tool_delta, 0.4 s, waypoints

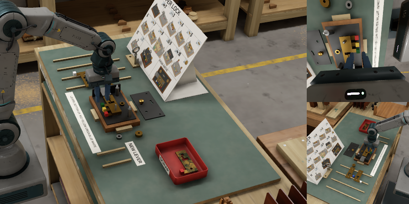R -119 1130 1473, -1 100 0, -92 -1 -38, 24. Base. Camera 2104, 4 61 79, 100 -6 0

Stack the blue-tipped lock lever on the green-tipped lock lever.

R342476482500500500500 B500500500
